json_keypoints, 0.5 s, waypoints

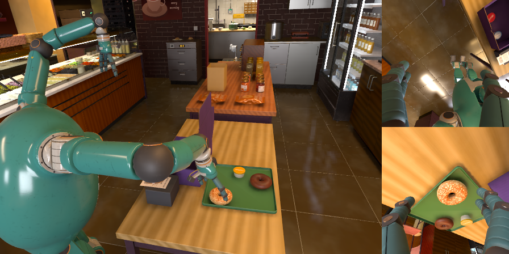R 461 -403 101, 29 -1 -96, 6 100 1, 115, tips 0 -67 146, 12 65 147, -12 65 147. L 395 283 465, 0 0 -100, 0 -100 0, 126, tips 0 75 145, 12 -74 147, -12 -74 147. Base. Camera -91 -983 751, 56 71 -43, 77 -63 -4
{"right": {"points": [426.2, -401.6, 216.0, 457.2, -469.9, 100.6, 465.8, -335.6, 101.9], "thumb": [0.0, -66.7, 145.8], "index": [11.5, 64.8, 146.9], "middle": [-11.5, 65.0, 146.9]}, "left": {"points": [395.0, 282.6, 585.2, 395.1, 209.5, 465.2, 395.3, 355.6, 465.2], "thumb": [0.0, 75.1, 145.4], "index": [11.5, -74.1, 146.5], "middle": [-11.5, -74.1, 146.5]}, "base": [0.0, 0.0, 0.000]}

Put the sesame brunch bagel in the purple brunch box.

{"right": {"points": [449.7, -389.0, 209.5, 491.6, -456.1, 96.8, 490.4, -321.1, 96.8], "thumb": [0.0, -67.3, 145.6], "index": [11.5, 65.1, 146.8], "middle": [-11.5, 65.3, 146.8]}, "left": {"points": [394.5, 283.2, 586.3, 394.8, 210.1, 466.3, 394.9, 356.2, 466.3]}, "base": [-0.1, 0.0, 0.000]}
